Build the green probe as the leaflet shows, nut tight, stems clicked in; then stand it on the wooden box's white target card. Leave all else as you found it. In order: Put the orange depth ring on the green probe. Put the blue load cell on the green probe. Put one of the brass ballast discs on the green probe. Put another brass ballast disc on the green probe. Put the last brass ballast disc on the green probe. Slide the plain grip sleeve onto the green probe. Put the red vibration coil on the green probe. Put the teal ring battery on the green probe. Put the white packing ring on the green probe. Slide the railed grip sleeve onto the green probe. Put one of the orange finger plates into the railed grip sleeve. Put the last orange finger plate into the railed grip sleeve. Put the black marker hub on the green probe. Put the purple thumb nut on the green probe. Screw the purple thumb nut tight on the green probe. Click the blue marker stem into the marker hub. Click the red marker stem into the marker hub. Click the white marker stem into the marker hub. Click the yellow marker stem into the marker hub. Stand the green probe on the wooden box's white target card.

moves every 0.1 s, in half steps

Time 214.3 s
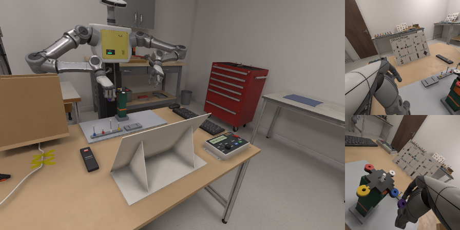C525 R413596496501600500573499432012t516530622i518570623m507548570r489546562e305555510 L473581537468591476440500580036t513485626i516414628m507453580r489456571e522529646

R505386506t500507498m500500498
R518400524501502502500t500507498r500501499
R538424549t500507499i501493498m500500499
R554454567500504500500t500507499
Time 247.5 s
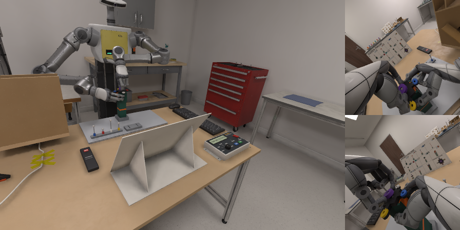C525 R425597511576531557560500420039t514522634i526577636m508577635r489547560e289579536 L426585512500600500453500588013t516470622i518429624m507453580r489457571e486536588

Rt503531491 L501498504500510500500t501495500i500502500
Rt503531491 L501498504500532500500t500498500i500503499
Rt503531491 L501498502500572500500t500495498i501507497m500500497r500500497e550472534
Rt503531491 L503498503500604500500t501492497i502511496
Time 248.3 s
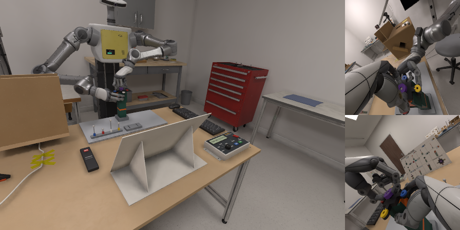C525 R425597511576531557560500420039t514522634i526577636m508577635r489547560e289579536 L426586513502600501558498582011t517468622i518430623m507453574r489456566e499520596

Rt503532491 L503496500500586503500t500491498m500500497r500499497
Rt503531491 L503496500500582503500e479480478
Rt503531491e505498496 L501496502500584503500t500491498m500500497r500499497e474554478
Rt503531491 L501496504501594502500
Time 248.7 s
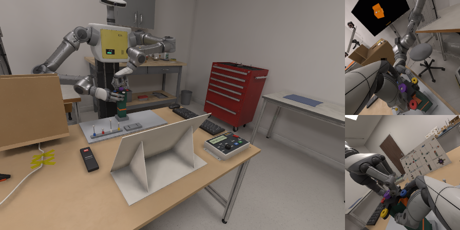C525 R425597511576531557560500420039t514522634i526577636m508577635r489547560e289579536 L426586512501600499594499535011t517468622i518430623m507453570r489455562e496514593

Rt503531491 L498498504501608502500t500491497m500499497r500499498
Rt503531491 L497496503503618500500
Rt504531491 L495496504504618502500e382508419
Rt504531491 L497496505503582500500t500491498r500499499
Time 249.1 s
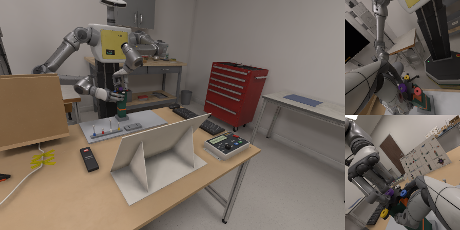C525 R425597511576531557560500420039t514522634i526577636m508577635r489547560e289579537 L426585512499600499591500458011t517468622i518430623m507452568r489454561e480522581

Rt504531491m498485495 L498494504503538500500
Rt504531491
Rt504531491
Rt504531491 Lt501492498i501508498
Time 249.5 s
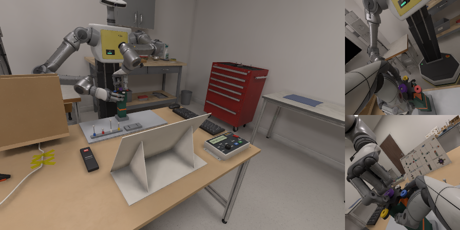C525 R425597511576531557560500420039t514522634i526577636m506577635r489547560e289579537 L426585513499600500587501451011t517468622i518430623m507452568r489454560e474522577

Rt504531491 L498498504499494498500t500497499i500503499
Rt504532491 L498498504499484498500t500501500i500500499
Rt504532491 L501498504500450500500i500499500e546496527
Rt504531491 L503498503500412500500i500499500
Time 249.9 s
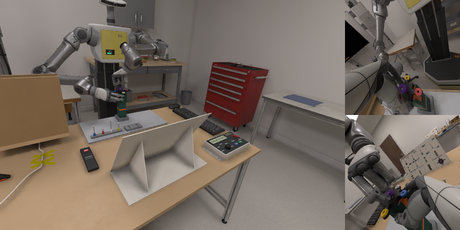C525 R425597511576531557560500420039t514522634i526577636m506577635r489547560e289579537 L426585512501600501596499473014t516470622i518429623m507452568r489454560e479521580

Rt504532491 L504498505500390500500t500500499i500498500
Rt504531491 L503498503497384500500t500502500i500498500e582460564
Rt504531491e503496495 L500498503497396503500i500498500e556428545
Rt504531491 L498496504495410504500
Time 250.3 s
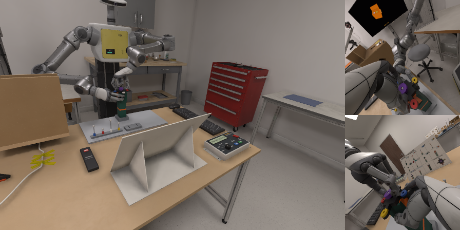C525 R425597511576531557560500420039t514522634i526577636m506577635r489547560e289578536 L426586512502600501588498547017t516472622i518426623m507452568r489454560e494512591

Rt504531491 L498500507497422503500t500501500m500500502r500501502e525470523
Rt503531491e503500497 L495498507498420501500t500501500m500501506r500502505e529558531
Rt503531491 L498502507498408501500m500502508r500503507e522620529
Rt503531491 L503500503496396501500m500501508r500502507
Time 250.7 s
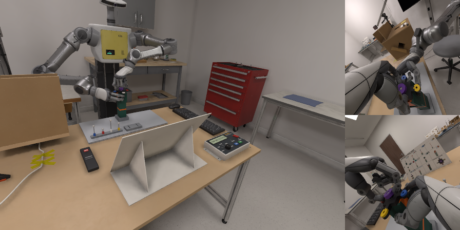C525 R425597511576531557560500420039t514522634i526577636m506577635r489547560e289580537 L426586513500600502546498589017t516473622i518426623m507454575r489456566e499517596

Rt503531491 L501496502494388500500m499500506r500501505
Rt503531491 L497496500496382498500r500500504
Rt503531491 L496498501499380498500
Rt503531491 L498498501497398497500
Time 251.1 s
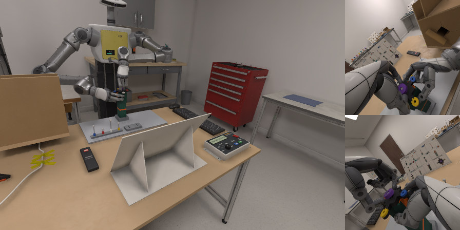C525 R425597511576531557560500420039t514522634i526577636m506577635r489547560e289580537 L426585513498600501467499594017t516473622i518426623m506453580r489457571e492533592

Rt503531491 L500498503497440497500i499500500
Rt503531491m500486495
Rt503531491
Rt503531491
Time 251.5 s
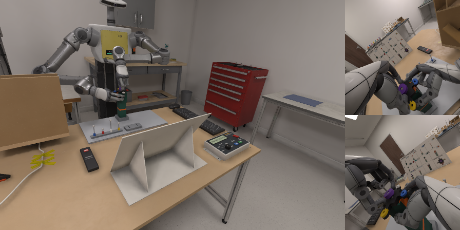C525 R425597511576531557560500420039t514522634i526577636m507577635r489547560e289580537 L426585513500600500452500587017t516473622i517426623m506453580r489457571e486536588

Rt503531491 Lt500497500i500503500
Rt503531491 L500498503502502499500t501495500i501505500
Rt503531491 L500498503500506500500t501495500
Rt503531491 L500498503500510500500t501495500i500502500e509488505
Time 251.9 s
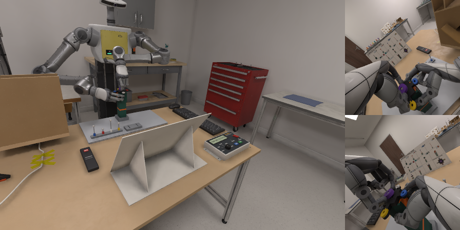C525 R425597511576531557560500420039t514522634i526577636m507577635r489547560e289580537 L426585512500600500454500589012t516469623i518428624m506453580r489457571e486536588

Rt503531491 L501498504500528500500t500498499i500502499
Rt503531491 L500498503500568500500t500495498i501506497m500500499r500500498
Rt503531491 L501500502500602500500t501492497i502510496m501500496r500500497
Rt503531491 L503498503498616501500t501491497i502511496r500500497e560448544
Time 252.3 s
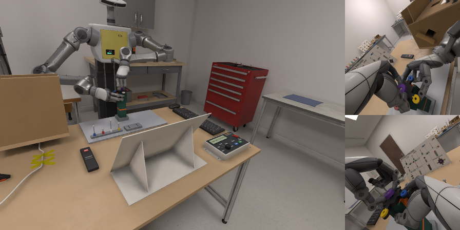C525 R425597511576531557560500420039t514522634i526577636m507577635r489547560e289579537 L426586513501600501504499600011t517468622i518430623m507453577r489457569e494531594

Rt503531491 L504496505500614503500t500491498i501509497m500500497r500500497
Rt503531491 L503496503500604503500t500491498m500500497r500500497
Rt503531491 L501496502501594504500t500491498m500500497r500500497e500408487
Rt503531491 L503496500500586503500t500491498m500500497r500500497
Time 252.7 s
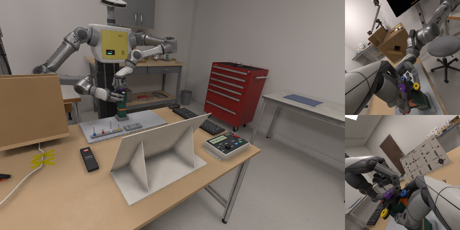C525 R425597511576531557560500420039t514522634i526577636m507577635r489547560e289580537 L426586513501600501569498573010t517468622i518430623m507453573r489457565e499515596

Rt503531491 L504494499500582503500t500492498m500500497r500499497
Rt503531491 L502496499500582503500t500491498m500500497r500499497e475548479
Rt503531491e503490495 L501496502501592502500t500491498m500500497
Rt503531491 L501498504501608502500t500491498m500499498r500499498
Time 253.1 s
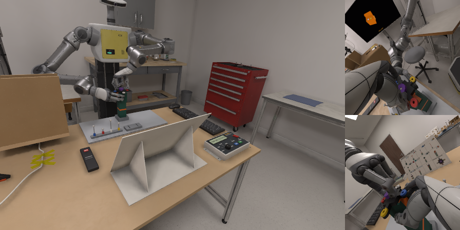C525 R425597511576531557560500420039t514522634i526577636m507578635r489547560e289579536 L426586512501600500596499529010t517468622i518430623m507453570r489456562e494518591

Rt503531491 L495496504501618502500t500492498m500499498
Rt503531491 L494496502503618500500t500492498m500499499r500499499e385516422
Rt503531491 L495496504503586500500t500492498m500499499r500498499e403494435
Rt503531491 L498496504503542500500t500492497
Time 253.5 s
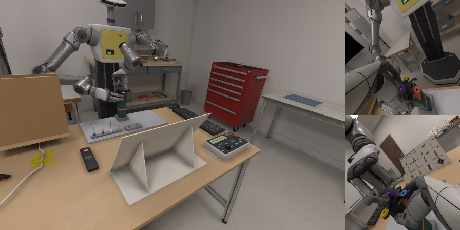C525 R425597511576530557560500420039t514522634i526577636m507577635r489547560e289579536 L426586512500600499588500453011t517468622i518430623m507452568r489454560e476522579

Rt503531491 Lt500491497
Rt503531491 L501496504t500492497
Rt503531491 Lt500495499i501505499
Rt503531491 L497496503500496500500t500498499i500502499
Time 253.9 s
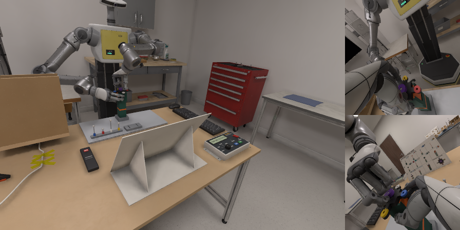C525 R425597511576531557560500420039t514522634i526577636m507577635r489547560e289579537 L426586513500600500587500452012t517468622i518430623m507451568r489453560e475521577

Rt503531491 L498498504500486500500t500499500i500500499
Rt503531491 L500498503500454500500t500500499i500499500
Rt503531491 L503498503499416498500t500501500e575490546
Rt503531491 L504498505500392500500i500499500
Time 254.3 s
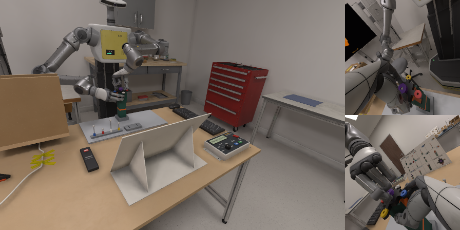C525 R425597511576531557560500420039t514522634i526577636m507577635r489547560e289579537 L426586512502600500600498490014t516470622i518428624m507451568r489453560e483520582

Rt503531491 L502498506498384501500t500501500i500498500
Rt503531491 L500498503497394503500t500502500i500497500e559432545
Rt503531491 L498496504497410503500
Rt503531491 L500496506498420501500t500502500i500499500m500501505r500502504e525460523
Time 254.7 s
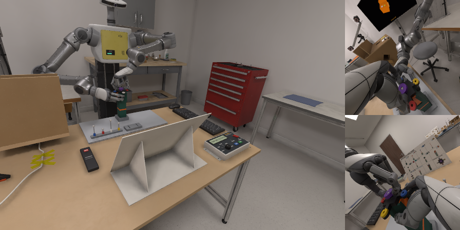C525 R425597511576531557560500420039t514522634i526577636m507577635r489547560e289580536 L426586512501600501582498557018t516472622i518425624m507451568r489453560e495507592

Rt503531491e505494496 L496500508498420501500m500502508r500501505e530548530
Rt503531491 L498502507497412503500m500502508r500501506e525616533
Rt503531491e503504497 L501502504496402501500m500500506r500501506
Rt503531491 L503496500497392500500m500500504r500501505
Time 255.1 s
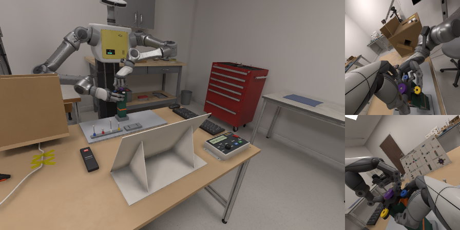C525 R425597511576531557560500420039t514522634i526577636m507577635r489547560e289579536 L426586513500600502531499595018t516473622i518425624m507453577r489455568e499522597

Rt503531491 L498498501496384498500m500499503r500502504
Rt503531491 L497498500497380497500m500500502
Rt503531491 L498498501497390497500e428542448
Rt503531491 L500498503499432496500
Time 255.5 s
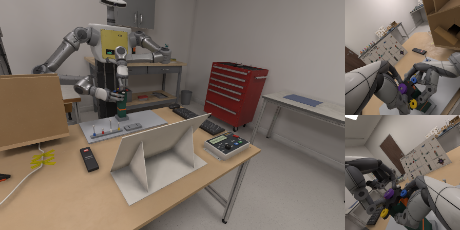C525 R425597511576531557560500420039t514522634i526577636m507577635r489547560e289579537 L426585513499600500456499590018t516473622i518425624m507453580r489457571e489534590

Rt503531491 L501498504499474496500
Rt503531491 L503498503
Rt503531491
Rt503531491 Lt500498500i500502500
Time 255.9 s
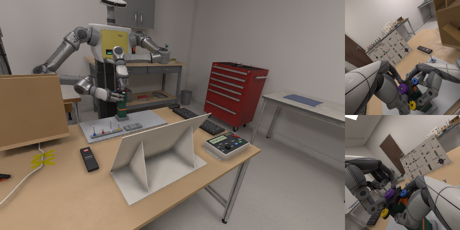C525 R425597511576531557560500420039t514522634i526577636m507577635r489547560e289579537 L426585513500600500452500588018t516473622i518425624m507453580r489457571e486535588

Rt503531491 L500498503500502500500t501495500i500505500
Rt503531491 L500498503500504500500
Rt503531491 L501498504500510500500t500496500i500505500
Rt503531491 L501498504500522500500t500499500i500502499
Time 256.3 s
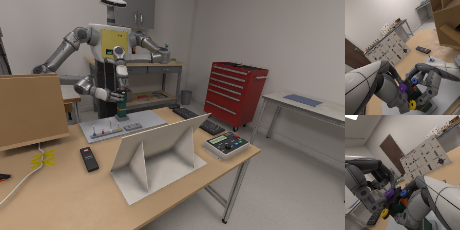C525 R425597511576531557560500420039t514522634i526577636m507577635r489547560e289579537 L426585513500600500457500590012t516469622i518429624m507453580r489457571e487535588

Rt503531491 L500498503500560500500t500495499i501506498m500500498r500499498
Rt503531491 L500500503500596500500t501492497i502509496m500500496r500500497e559466542
Rt503531491 L503498503500614503500t501491497i502510496r500500497
Rt503531491 L501498504500616503500t501490497i502510496m500500497r500500497
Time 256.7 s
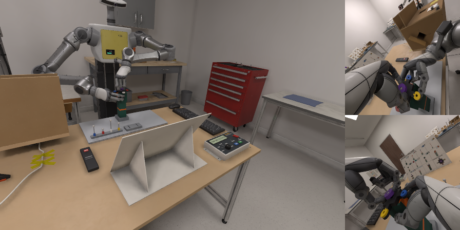C525 R425597511576531557560500420039t514522634i526577636m507577635r489547560e289579537 L426586513501600501520499598011t517468621i518430623m507453576r489457568e496528595

Rt503531491 L501496504500606503500t500491498m500500497r500500497e526426512
Rt503531491 L500496503500592503500t500491498m500500497r500500497e505406493
Rt503531491e505498496 L501496502500584503500t500491498i501510497m500500497r500499497
Rt503531491 L503496500500580503500t500491498m500500497r500499497
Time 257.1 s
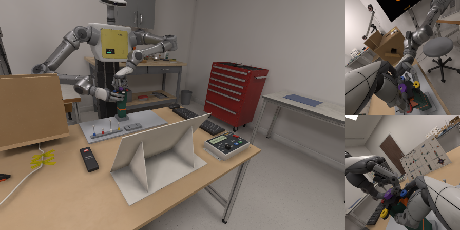C525 R425597511576530557560500420039t514522634i526577636m507577635r489547560e289578536 L426586513502600500576499565010t517468622i518430623m507453572r489456564e498511595

Rt503531491 L501496502500578503500e478524480
Rt503531491e503500495 L501496502501584502500t501491498m500500497r500499497e468574475
Rt503531491 L501498504501600502500t501491497m500499497
Rt503531491 L498498504503614500500t501491497r500499498
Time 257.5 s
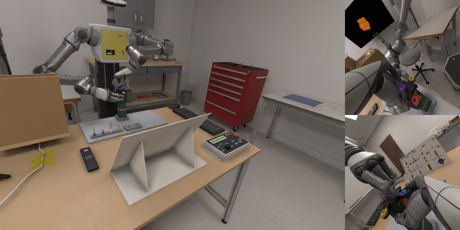C525 R425597511576531557560500420039t514522634i526577636m507577635r489547560e289579536 L426586512501600499598499517010t517468622i518430624m507453569r489455561e492520590

Rt503531491i497483496 L497496503503620500500t501491497r500499499
Rt503531491 L495498504504602502500t500491498m500499499e390494425
Rt503531491 L497496505503560500500t500491498
Rt503531491 Lt500491498
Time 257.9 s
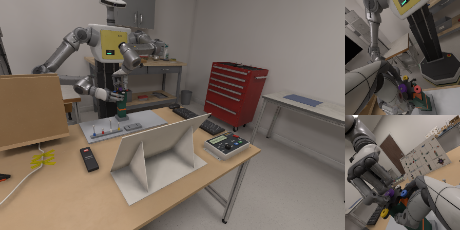C525 R425597511576530557560500420039t514522634i525577636m507577635r489547560e289580537 L426586512499600499588500452011t517468622i518430624m507451568r489454560e475521578

Rt503531491 Lt501491497
Rt503531491 Lt501491497
Rt503531491 Lt501491497
Rt503531491 Lt501491497
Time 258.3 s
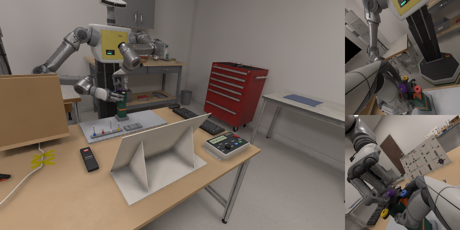C525 R425597511576531557560500420039t514522634i525577636m506577635r489547560e289580537 L426586512500600500587500451012t517468622i518430624m507451567r489454560e474521577

Rt503531491 L498496504t500491497
Rt503531491 Lt500490497
Rt503531491i499484496 Lt500490497
Rt503531491 Lt500490497
Rt502531491 Lt500490497
Rt502531491 Lt500492498i501508497
Rt502531491 L500496503500494500500t500496499i501503499
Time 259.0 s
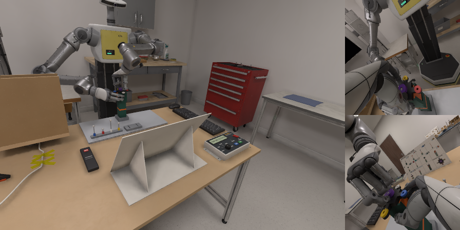C525 R425597511576531557560500420039t514522634i526577636m507577635r489547560e289580537 L426586512500600500588500452012t517469622i518430624m507451567r489454560e474521577

Rt502531491 L500496503500484500500t500501500i500499500
Rt502531491 L501498504500450500500
Rt502531491 L501498504499412498500t500501500e582494554
Rt502531491 L504498505499390498500i500499500
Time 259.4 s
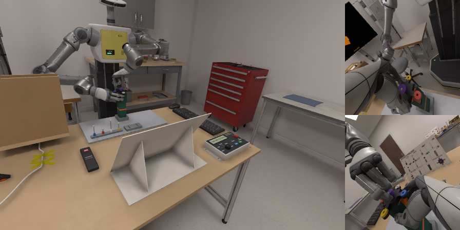C525 R425597511576531557560500420039t514522634i526577636m507577635r489547560e289579537 L426586512502600501600498493015t516471622i518429624m507451567r489454560e484520583

Rt502531491 L503498503498386501500t500502500i500498500e580456561
Rt502531491e503500495 L500498503497398503500i500497500e553428542
Rt502531491 L498496504497412503500i499497500
Rt502531491 L497498505497422503500m500500501r500501501e525464523
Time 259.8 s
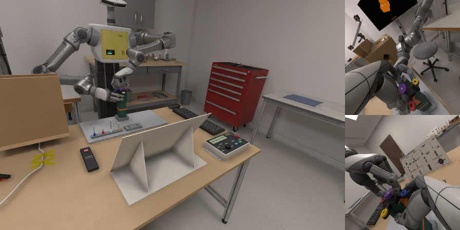C525 R425597511576531557560500420039t514522634i526577636m507577635r489547560e289579536 L426586512501600502581498558018t516473622i517426624m507451567r489454560e495507591

Rt502531491e505498496 L498498507497422503500m500501506r500502505e530546530
Rt502531491 L498500507496414501500m500502508r500503507e524610529
Rt502531491 L501502504497402500500i500501500m500502508r500502507
Rt502531491 L502496499497392500500m500500506r500500506
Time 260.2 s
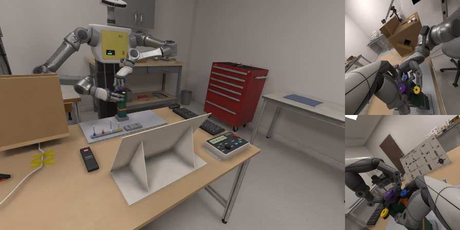C525 R425597511576531557560500420039t514522634i526577636m507577635r489547560e289580536 L426586513500600502531498595017t516473622i517425624m507454576r489457568e499521597

Rt502531491 L499496498496384498500m500500504r500500504
Rt502531491 L497498500496380498500
Rt502531491 L497498503497390497500m500500502r500500501
Rt502531491 L500496503499432496500
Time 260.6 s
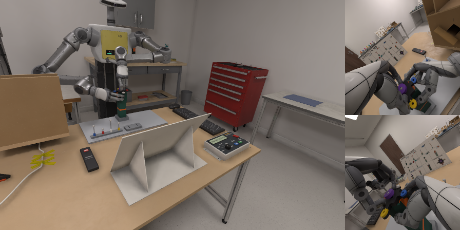C525 R425597511576531557560500420039t514522634i526577636m507577635r489547560e289580536 L425586513499600500456499590017t516473622i517426624m507453580r489457571e489534590

Rt502531491 L500498503499474496500
Rt502531491 L503498503
Rt502531491
Rt502531491
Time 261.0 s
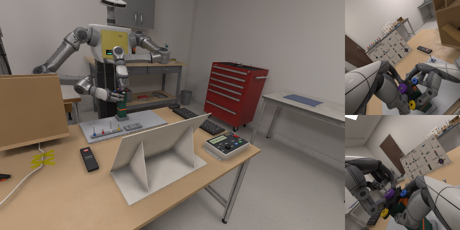C525 R425597511576531557560500420039t514522634i526577636m507577635r489547560e289580536 L426586513500600500452500588017t516473622i517426624m507453580r489457571e486535588

Rt502531491
Rt502531491 L501498502
Rt502531491
Rt502531491
Rt502531491
Rt502531491
Rt502531491 Li500501500
Rt502531491 Lt501496500i501504500
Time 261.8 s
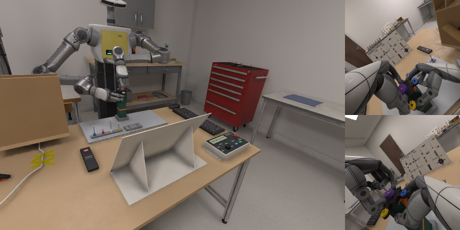C525 R425597511576531557560500420039t514522634i526577636m507577635r489547560e289580536 L426586512500600500452500588017t516473622i517426624m507453580r489457571e486535588

Rt502531491 L500498503500502500500t501495500i501506500
Rt502531491 L500498503500506500500t501495500i501506500
Rt502531491 L500498503500512500500t500499500i500501499
Rt502531491 L500498503500540500500t500496499i500505498m500500499e527486519
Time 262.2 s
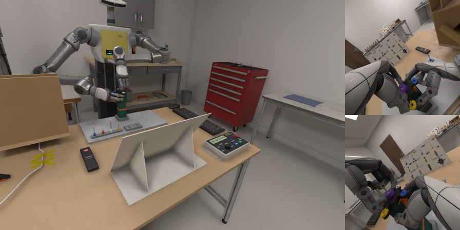C525 R425597511576531557560500420039t514522634i526577636m507577635r489547560e289580536 L426586512501600500458500591013t516470623i518429624m507453580r489457571e487534588

Rt502531491 L500498503501580502500t500493498i501508496m500500497r500500497
Rt502531491 L501498504501608502500t501490497i502511496m500500496e563458547
Rt502531491 L502498506500618503500t501491497r500500497
Rt502531491 L501498504498612504500t501490497m500500497r500500497e538430523
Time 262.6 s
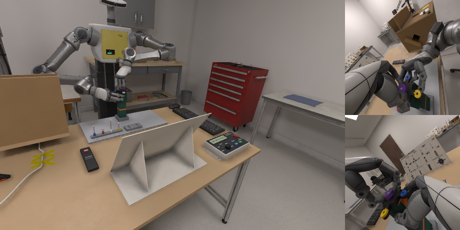C525 R425597511576531557560500420039t514522634i526577636m507577635r489547560e289579537 L426586513502600501530498595011t517468622i518430623m507453576r489457568e497526596

Rt502531491 L500498503498598504500t501491497m500500497r500500497
Rt502531491 L501496502500588503500t501491498i502511496m500500497r500500497e493400482
Rt502531491e505498496 L503496500500582503500t501491498m500500497r500499497
Rt502531491 L502496499500580503500t500491498m500500497r500499497e477484475
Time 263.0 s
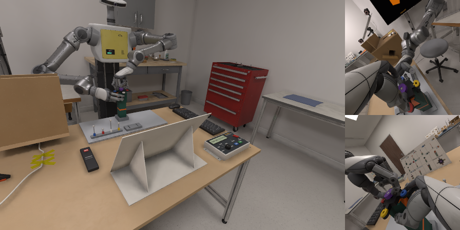C525 R425597511576531557560500420039t514522634i526577636m507577635r489547560e289579537 L426586512501600500580499560011t517468622i518430623m507453572r489456564e497509594

Rt502531491 L498496501501580502500t500491497m500500497r500499497e477564482
Rt502531491 L501496504503592500500t500491497m500500497
Rt502531491 L501498504501608502500t500490497m500499497r500499498
Rt502531491 L495496504501618502500t500491497
